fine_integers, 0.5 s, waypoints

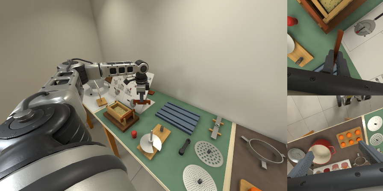R 282 -321 432, 0 0 -100, 0 100 0, 110. L 418 438 143, 1 0 -100, 70 71 0, 9. Base. Head 48 34. Camera 99 66 504, 55 62 -56, 74 -67 0
28218,-32121,43218,22,-31407,-32,11000,41801,43795,14289,11884,29027,18,877,0,0,0,8382,5935

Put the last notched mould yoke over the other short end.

28211,-32112,43217,23,-31411,-21,11000,33981,53381,14170,3799,31178,81,0,0,-3,-3,8353,5935
